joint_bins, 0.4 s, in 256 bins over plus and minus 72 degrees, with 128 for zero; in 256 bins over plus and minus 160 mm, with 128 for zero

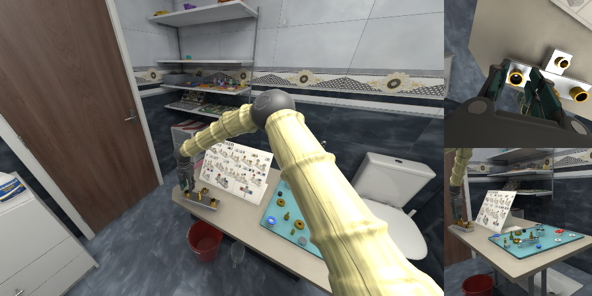R joints 116 -6 44 81 -47 -52 82, 759 195 76, 0 1 -100, -36 -93 -1, 40. Torso joints 630. Base. Camera 141 0 702, 86 0 -51, 0 -100 0

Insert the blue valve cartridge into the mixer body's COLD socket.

138 139 129 142 128 128 128 90 127 128 128 128
